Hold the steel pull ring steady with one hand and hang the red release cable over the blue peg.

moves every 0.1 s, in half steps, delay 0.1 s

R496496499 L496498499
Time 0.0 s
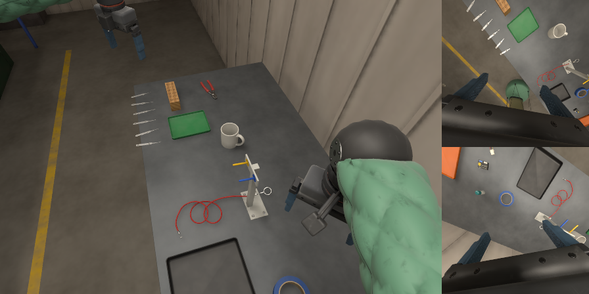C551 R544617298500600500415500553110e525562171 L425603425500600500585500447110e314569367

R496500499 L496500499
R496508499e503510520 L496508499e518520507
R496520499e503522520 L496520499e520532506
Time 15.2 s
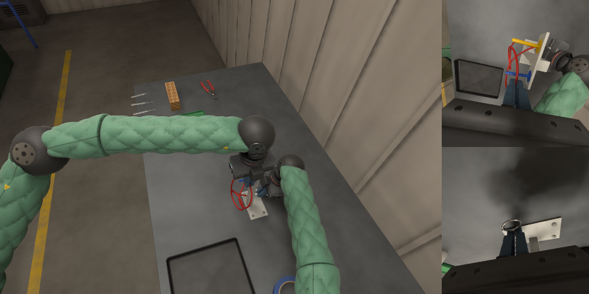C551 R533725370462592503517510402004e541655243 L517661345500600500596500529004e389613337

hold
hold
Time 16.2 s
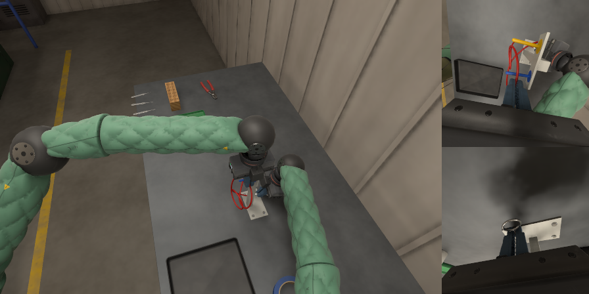C551 R533725371462592503517510402004e541655243 L517662345500600500596500529004e389613337

L496498499500500500513
hold
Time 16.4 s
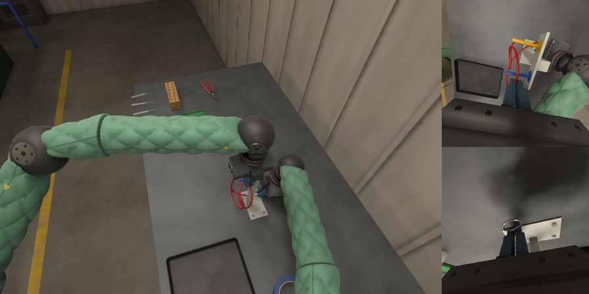C551 R533725371462592503517510402004e541655243 L517662345500600500596500529004e389613337

hold
hold
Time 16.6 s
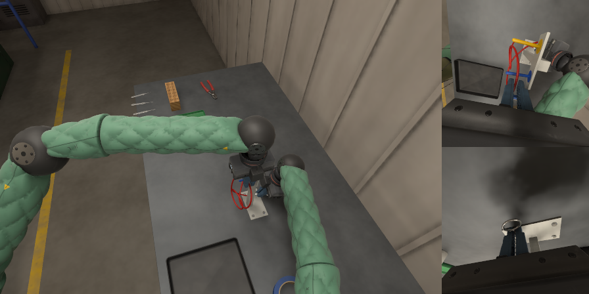C551 R533725371462592503517510402004e541655243 L516662345500600500596500529016e389613337

hold
hold
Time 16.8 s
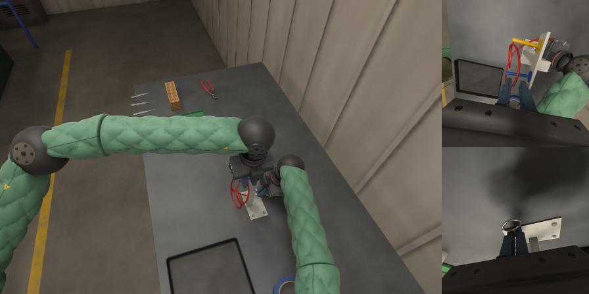C551 R533725371462592503517510402004e541655243 L516662345500600500596500529017e389613338

L496490499
L496478499
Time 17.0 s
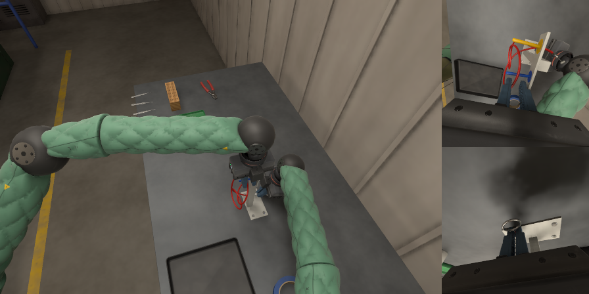C551 R533725371462592503517510402004e541655243 L516661345500600500596500529017e389613337

L493460499e521504487
L492440497e521498482
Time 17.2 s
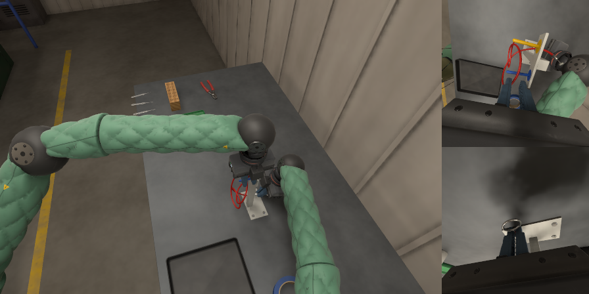C551 R533725371462592503517510402004e541655243 L516659345500600500596500529017e389613337

L487428496500500500503e518498482
L483428494e516500485
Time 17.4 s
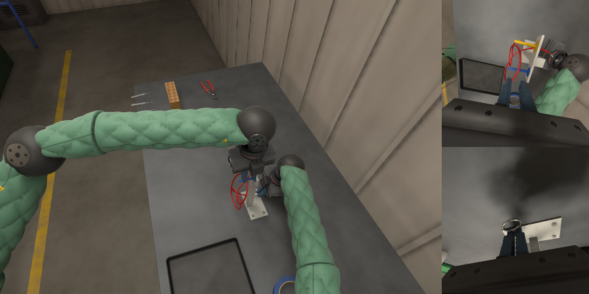C551 R533725370462592503517510402004e541655243 L515650345500600500596500529017e388610334

L475424494500500500510e510494484
L466420491e501490484
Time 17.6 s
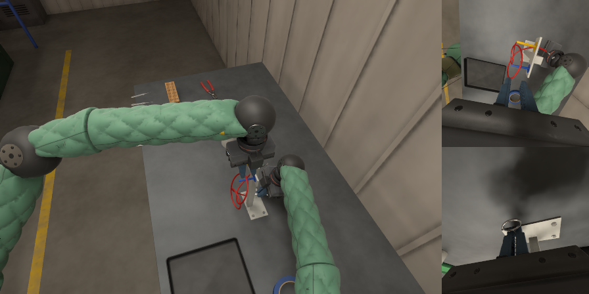C551 R533725370462592503517510402004e541655243 L513643344500600500596500529027e387607332

L465428490500500500503
L472450491
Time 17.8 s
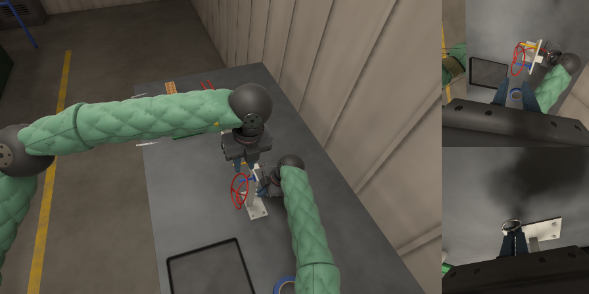C551 R533725371462592503517510402004e541655243 L510636343500600500596500529030e386606331

L484474496
hold
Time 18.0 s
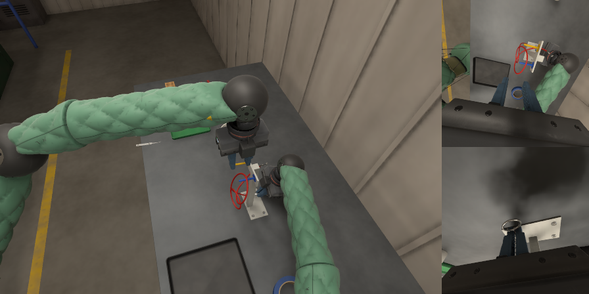C551 R533724370462592503517510402004e541655243 L508632342500600500596500529030e384603330

hold
hold
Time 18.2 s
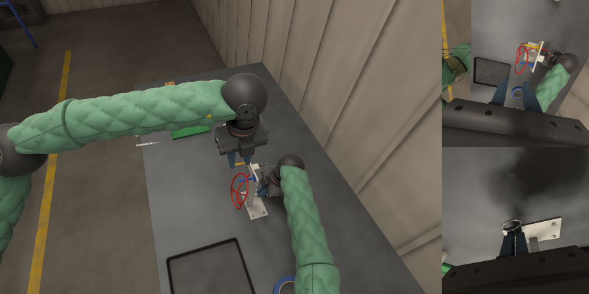C551 R533725371462592503517510402004e541655244 L508632343500600500596500529030e384603330

hold
hold
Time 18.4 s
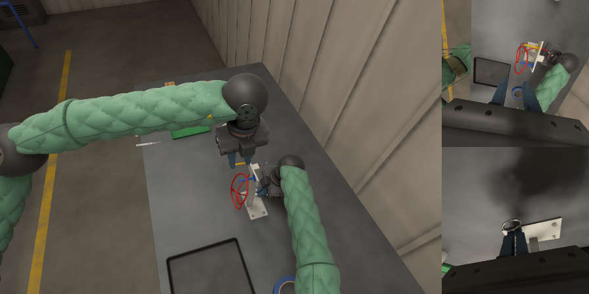C551 R533725371462592503517510402004e541655243 L508632343500600500596500529030e384603330

L496496499
L496496499
L496496499
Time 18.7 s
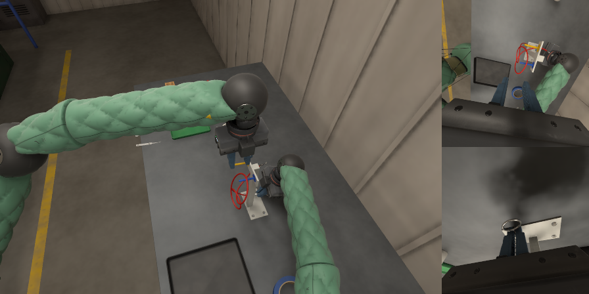C551 R533725370462592503517510402004e541655243 L508632342500600500596500529030e384603330

hold
hold
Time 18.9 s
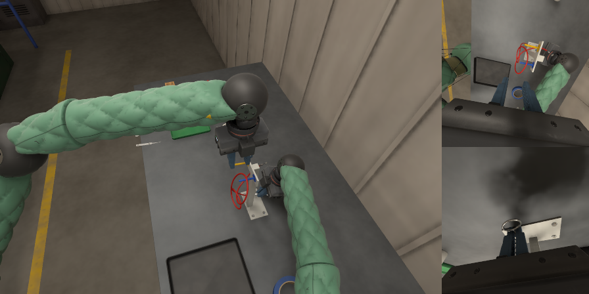C551 R533725371461592503517510402004e541655243 L508631342500600500596500529030e384603330

R497496500500500500524 L496496499
hold
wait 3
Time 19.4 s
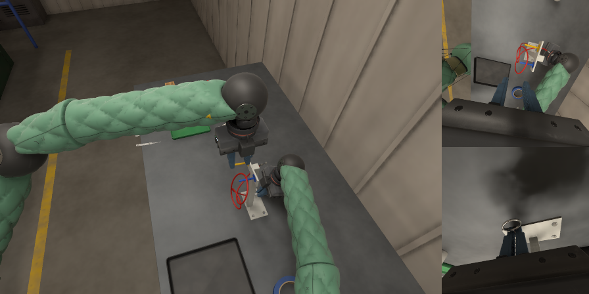C551 R533725371461592503517510402004e541655244 L508631342500600500596500529030e384603330

hold
hold
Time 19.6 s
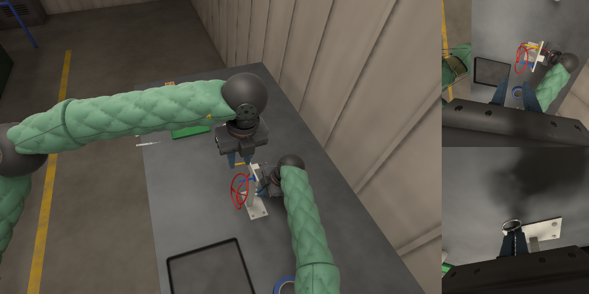C551 R533725371461592503517510402015e541655244 L508631342500600500596500529030e384603330

hold
hold
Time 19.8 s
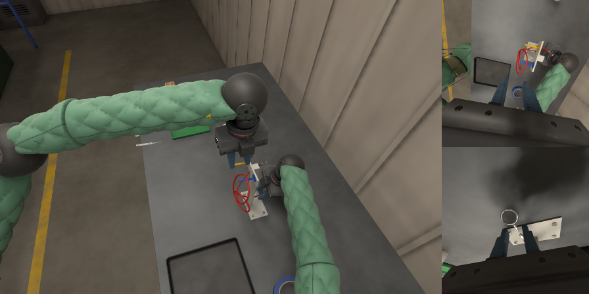C551 R533725371461592503517510402028e541655244 L508631342500600500596500529030e384603330

hold
R499492499500500500503
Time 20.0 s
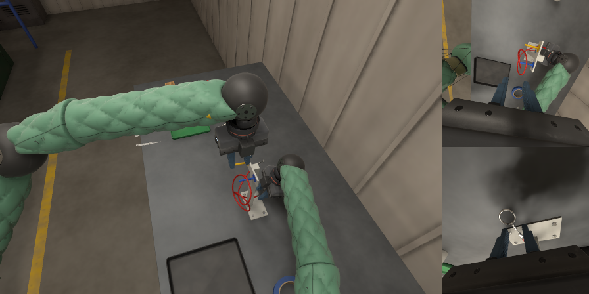C551 R533725371461592503517510402028e541655244 L508631342500600500596500529030e384603330

R503484497
R510468496500500500507
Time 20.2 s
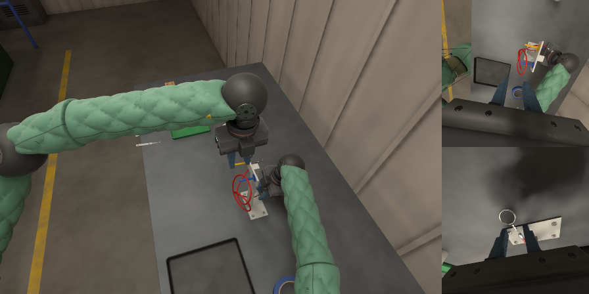C551 R533724371461592503517510402031e541655244 L508632342500600500596500529030e384603330

R517452494
R526442489
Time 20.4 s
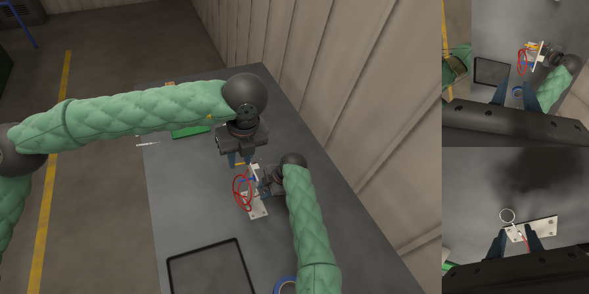C551 R536719370461592503517510402038e540653243 L508632342500600500596500529030e384603330

R533442476
R541440462
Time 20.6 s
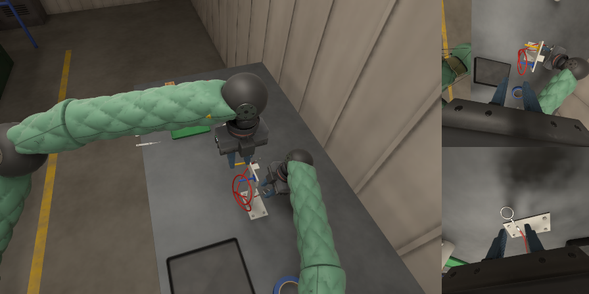C551 R538714369461592503517510402038e540652242 L508631342500600500596500529030e384603330

R547440451
R547444448500500500503
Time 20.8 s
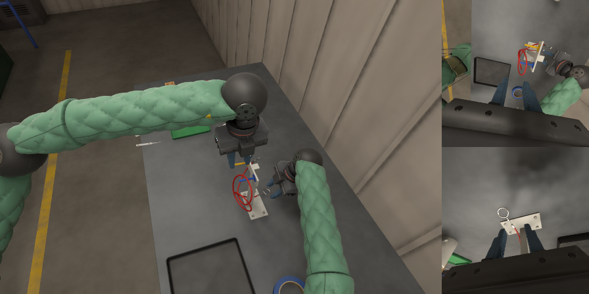C551 R544707363461592503517510402038e542650236 L508631342500600500596500529030e384603330

R544448451
R533460462
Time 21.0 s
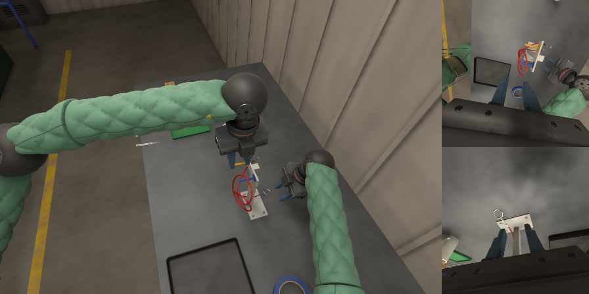C551 R550701357461592503517510402041e543648231 L508631342500600500596500529030e383603330

R520474475
R510484487
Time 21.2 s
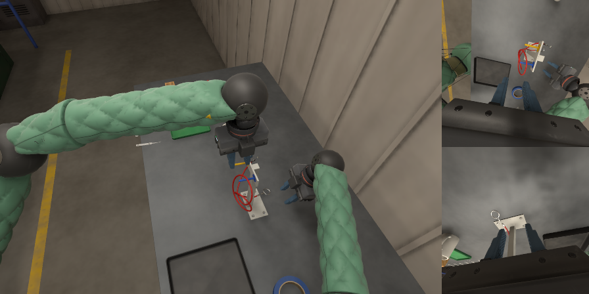C551 R552699355461592503517510402041e543648229 L508631342500600500596500529030e383603330

hold
hold
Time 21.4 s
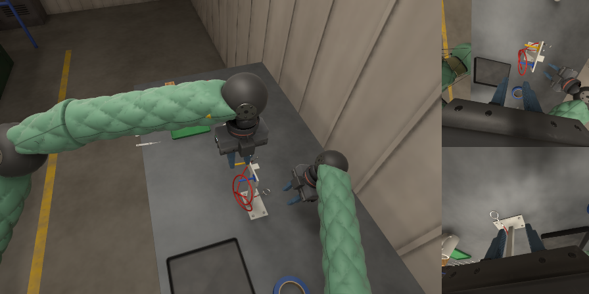C551 R553698354461592503517510402041e543647229 L508631342500600500596500529030e383603330

hold
hold
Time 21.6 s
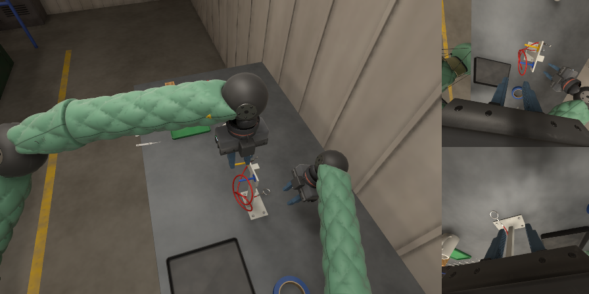C551 R553698354461592503517510402041e543647229 L508632342500600500596500529030e384603330

hold
R497496500
hold
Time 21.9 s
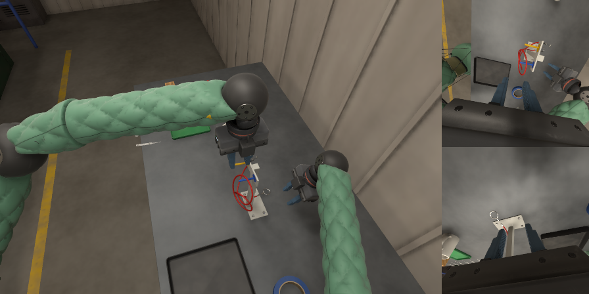C551 R553698354461592503517510402041e543647229 L508631342500600500596500529030e384603330

hold
R497496497
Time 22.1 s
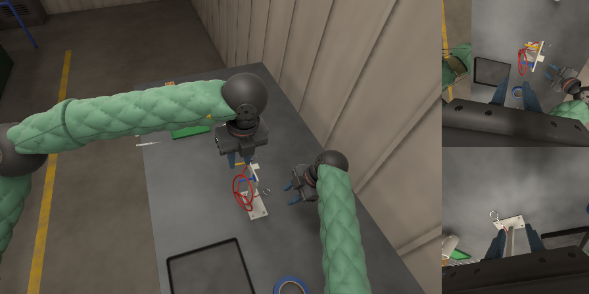C551 R553698354461592503517510402041e543647229 L508631342500600500596500529030e383603330

hold
hold
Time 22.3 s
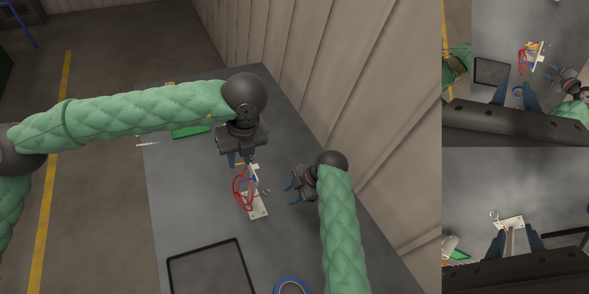C551 R553698354461592503517510402041e543647229 L508631342500600500596500529030e383603330

hold
hold
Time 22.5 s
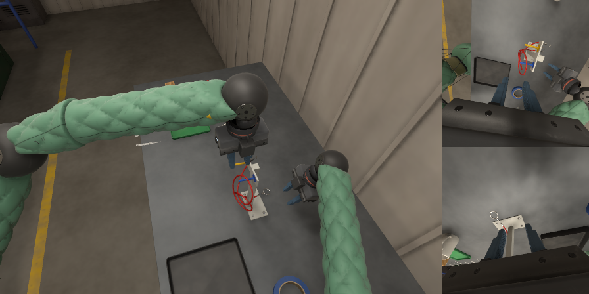C551 R553698354461592503517510402041e543647229 L508631342500600500596500529030e383603330

hold
hold
